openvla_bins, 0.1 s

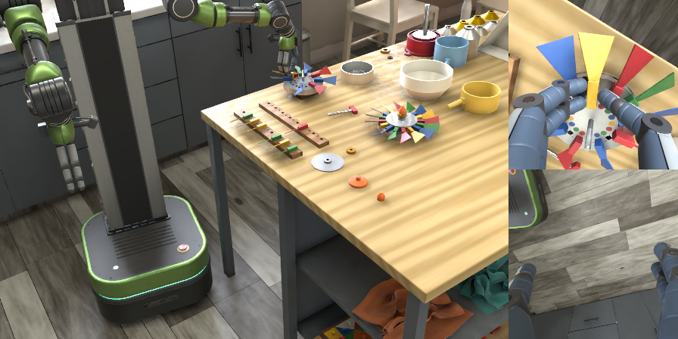R -435 -2 1402, 6 82 57, 35 52 -78, 126, tips 0 -75 146, 12 74 147, -12 74 147. L 130 -366 2170, 4 87 49, 58 -43 70, 12, tips 0 14 145, 12 -15 147, -12 -15 147. Base. Camera 1810, -6 -82 -56

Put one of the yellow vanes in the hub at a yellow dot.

128 128 128 128 128 128 255 128 128 128 128 128 128 128 128 128 128 126 127 128 128 128 38 128 128 128 128 128 128 128 128 128 128 128 128
